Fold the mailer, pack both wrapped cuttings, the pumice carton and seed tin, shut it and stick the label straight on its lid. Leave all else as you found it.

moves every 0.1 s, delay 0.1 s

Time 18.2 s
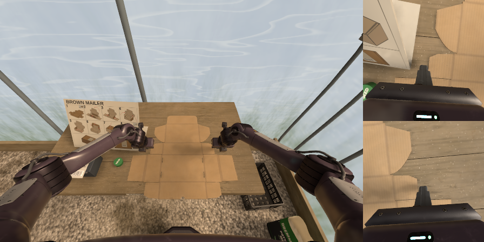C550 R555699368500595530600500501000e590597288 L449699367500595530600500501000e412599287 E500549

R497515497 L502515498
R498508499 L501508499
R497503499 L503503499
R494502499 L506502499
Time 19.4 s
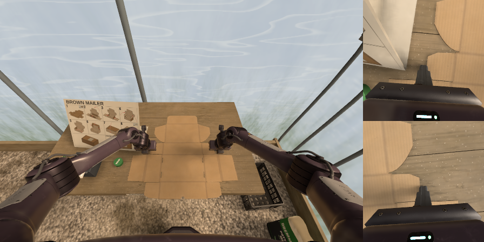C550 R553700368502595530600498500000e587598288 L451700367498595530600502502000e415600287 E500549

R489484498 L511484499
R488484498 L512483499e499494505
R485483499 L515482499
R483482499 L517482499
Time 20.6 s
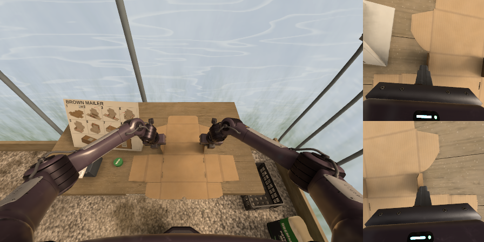C550 R532688367486594531599515501000e588597290 L472688367514594531599485501000e416600288 E500549

R486500498500500504500 L514501499500500496500
hold
hold
hold
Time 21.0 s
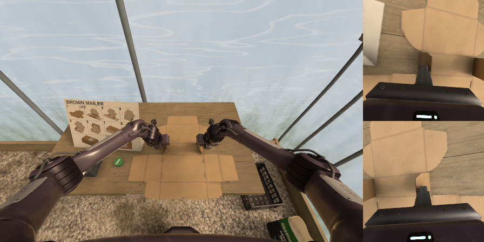C550 R529688368483594531599517501000e586598290 L474689367516594531599483501000e418600288 E500549

L500498498
hold
hold
hold
hold
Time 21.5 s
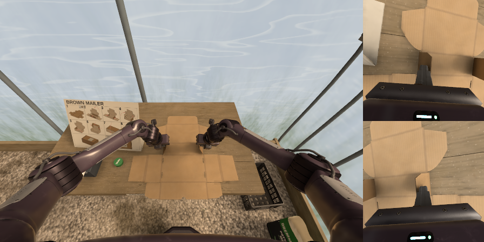C550 R530688368483594531599517501000e586598290 L474688367516594531599483501000e417600288 E500549

R489507499500500501500 L511507499500500498500
R478515499500500502500 L522515499500500497500
R479521498500500503500 L521521498500500497500
R485522499501500504500 L515523499500500496500
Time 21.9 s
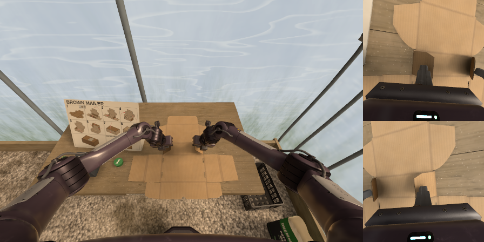C550 R523694368481593530598520500000e580601290 L481694367519593531598479501000e424603289 E500549

R492522498501500505500 L509522499500500496500
R496517498500500504500 L504517498501500496500
R498495498 L501495498501500499500
R498476498500500499500 L502476498e490493505
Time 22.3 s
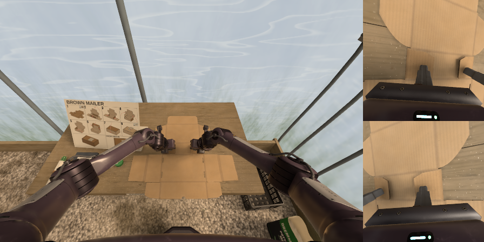C549 R520698368476592531597525501000e577603290 L484698367523592531597475501000e427604289 E500549

R497460502500500497500 L503459502500500503500
R497455500500500496500e510486509 L503455499500500504500
R498461498500500495500 L502461498500500504500
R502472495500500495500 L498472495500500505500
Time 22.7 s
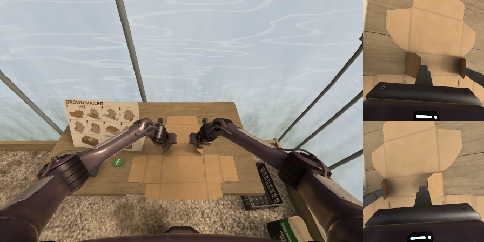C550 R519680367482593531598519501000e583598292 L485680367518593531598481501000e421600290 E500549

R512491479500500496500 L488491480500500505500
R525508462500500496500 L476508462499500504500
R531515454500500496500 L470515453500500504500
R530515453500500497500 L470515453500500504500e467500474
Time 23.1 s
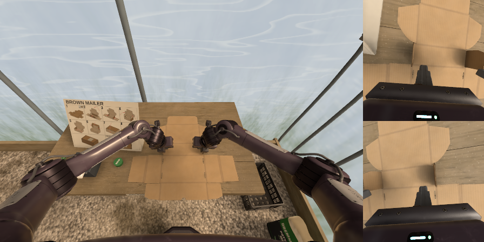C550 R530683351488594531599513501000e594599284 L475683351511594531599488501000e410601282 E500549

R530516453500500497500 L469516453500500503500e469497475
R530517455500500496500 L470516455500500503500e471496475
R530516456500500496500 L470517455500500504500
R530515456500500496500e524489477 L470516455500500504500
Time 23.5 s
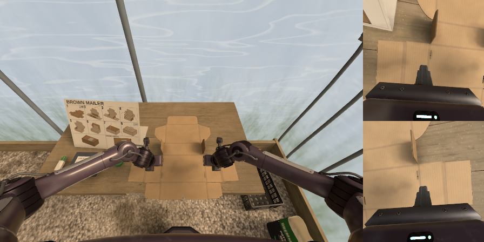C549 R542690334493595531600508501000e607597271 L463690334507595531600492501000e396599271 E500549

R530516454500500496500 L470515454500500504500
R529515456500500496500 L472515456500500504500
R523511466500500497500 L478512466500501504500
R515507478500500497500 L485507478500501503500
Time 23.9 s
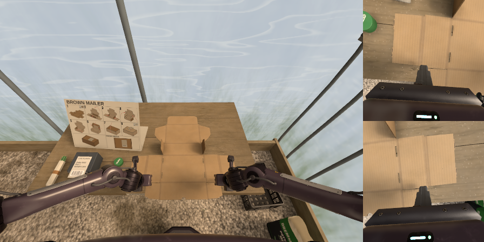C549 R554696317498595531600502500000e616592262 L451696316501595531600499501000e387595261 E500549

R507504490 L493503490
L498501497
hold
hold
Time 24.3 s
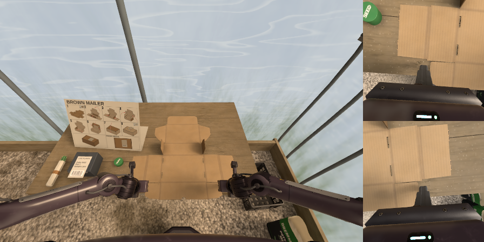C549 R556697314499595531600500500000e617591260 L449697313500595531600500500000e386594259 E500549

hold
hold
R500507499500499499500 L502507498500499501500
R500514499 L505515497
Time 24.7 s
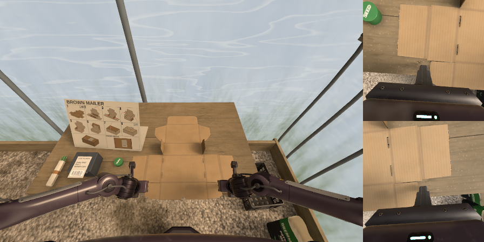C549 R556699314500595531600500501000e617592261 L449699313499595531600500501000e387595260 E500549

R500513499 L505514498
R499509499 L502508499
R497504498 L503504499
R494502498 L505503499
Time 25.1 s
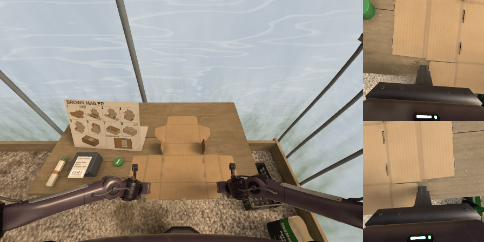C549 R556703315500595531600499501000e615594262 L451702313499595531600501501000e389598261 E500549

R490502498 L509503499
R488502499 L513503499
R489501499 L512502499
R493500499 L510500499e502501504
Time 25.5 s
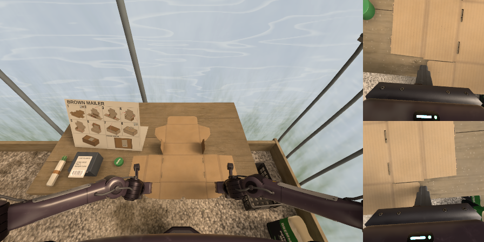C549 R554702315502595531600498501000e614596263 L452702314497595531600503502000e390599262 E500549

R494498499 L509498499
R495495499 L509496499
R494491499 L509491499
R492487498e502495503 L509487498
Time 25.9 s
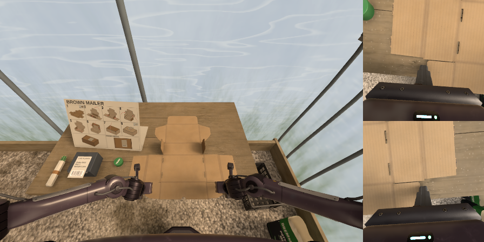C549 R554700314502595531600498501000e614595261 L452700313497595531600503502000e389598261 E500549

R490485498 L510485498
R488484498 L511484499
R486483498 L513482499
R484482499 L515482499
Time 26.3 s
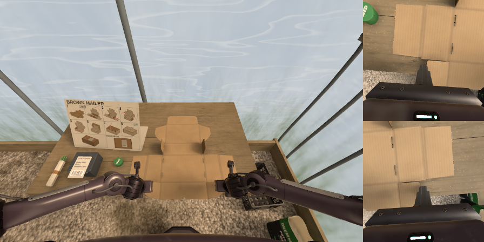C549 R551693314502595531600498501000e616593262 L455693313497595531600502502000e389597261 E500549

R482484499 L518484499
R480488499500500503500 L520488499500500497500
R477492499500500505500 L522492499500500495500
R474495499500499507500 L525495499500501493500e506504506
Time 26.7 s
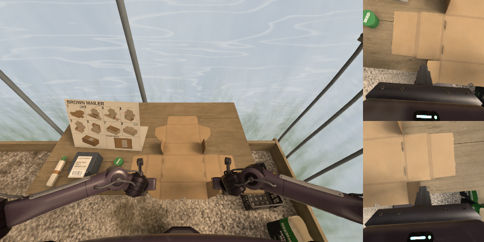C549 R545688315499595531600501501000e614594264 L461688313500595531600500502000e391599262 E500549

R476498500500500508500 L524497501500500492500
R477498499500500510500 L524497501500500490500
R476500497500500510500e497502503 L524500499501500490500
R477500498501500508500 L522502498501500492500
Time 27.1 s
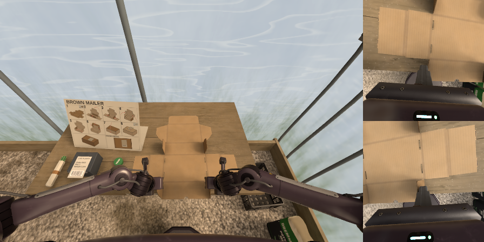C549 R533688314485594531599515501000e613596264 L473688313514594531599485502000e392600263 E500549

R486500499 L514501498
hold
hold
hold
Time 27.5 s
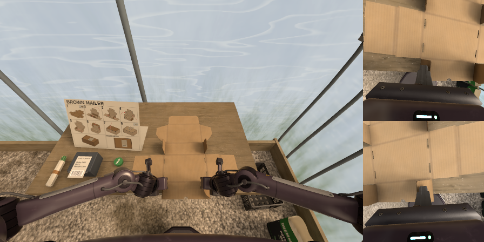C549 R531688314483594531599517501000e612597264 L476688313516594531599483501000e393601263 E500549

hold
hold
R499500499
hold
hold
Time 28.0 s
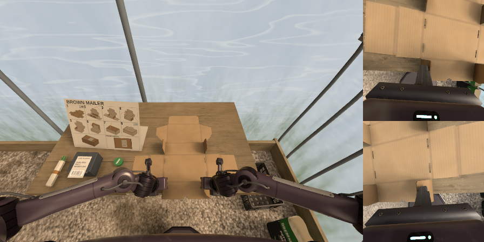C549 R531688314483594531599517501000e612597264 L475688313516594531599483501000e393601263 E500549

hold
R489508499500500501500 L511508499500500499500
R478516499500500502500 L522516499500500497500
R479520499500500503500 L521521499500500496500
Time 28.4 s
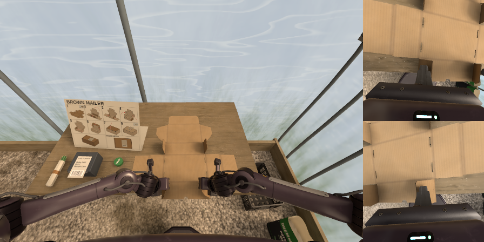C549 R526692314482593531598518501000e608600265 L480691313518593531598481501000e397604264 E500549

R485522500500500505500 L514522500500500496500
R491522499500500505500 L508523499500500496500e509505503
R495517498500500504500 L504517499501500496500
R498495499 L502495499
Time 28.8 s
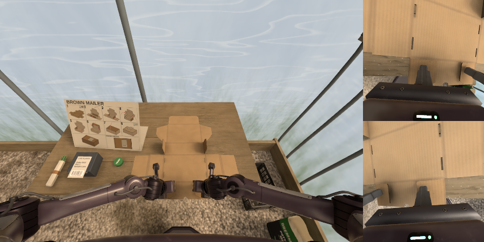C549 R521700314476592531597525501000e605604266 L485701314523592532597475501000e400607265 E500549

R498477498500499499500 L502475498499500501500
R496461501500500497500e506492506 L503460501500500503500
R496457500500500496500e503493509 L503456500500500504500
R498462499500500495500e499497508 L503462499500500505500
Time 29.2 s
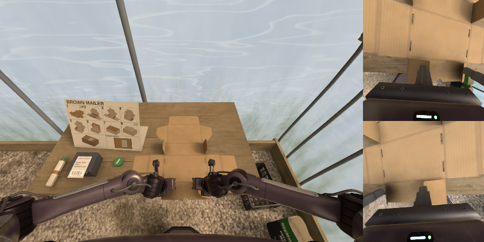C549 R520686313479593531598522501000e607601266 L486686313520593531598478501000e398605264 E500549

R499473501500500495500 L498472501500500505500
R496495516500500495500 L478487511500500504500e495492504
R493515532500500494540 L458500521500500504500e483483502
R490524538500500494540 L447507526500500504500
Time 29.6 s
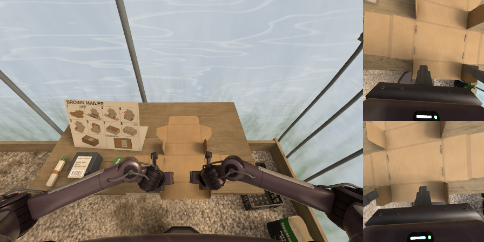C549 R518684324488594531599513501000e600603273 L474680320513594531599486501000e395602266 E500549

R489524538500500494540 L446511523500500504500
R491523537500500494540 L447513519500500504500
R492521535501500495540 L448514517500500504500
R495516526501500495540 L449516516500500504500
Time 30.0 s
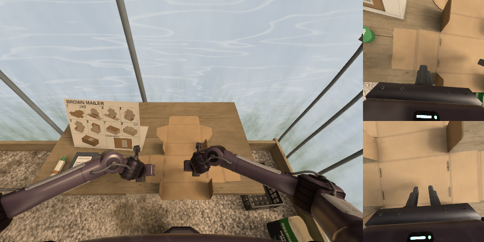C549 R515694338495595531600505501040e586607281 L453685327508595531600491501000e388595262 E500549

R498511516500500495540e477499514 L450518516500500504500e492489499
R500511508500500497535 L450519518501500504500
R500513502 L453519518501500504500
R501510499501500500500 L465516513500500504500
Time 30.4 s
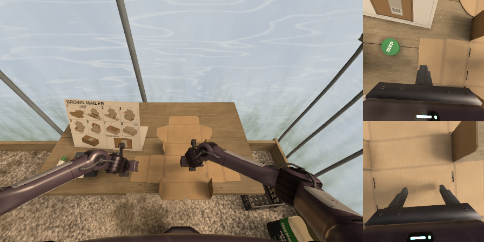C550 R514700343500595530600500501090e579607284 L429695336502595531600498501000e386591262 E500549

R502507498 L478511509500500503500
R502508499 L491505503500500502500
R501509499 L498500500
R501509499
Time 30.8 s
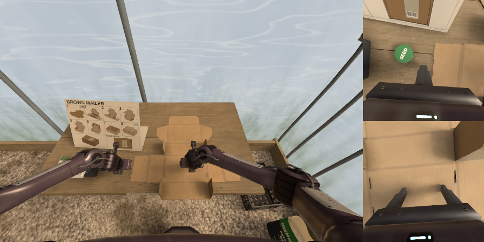C549 R513702344500595532600500501090e578608285 L425697339500595531600500501000e386592264 E500549

hold
hold
hold
hold
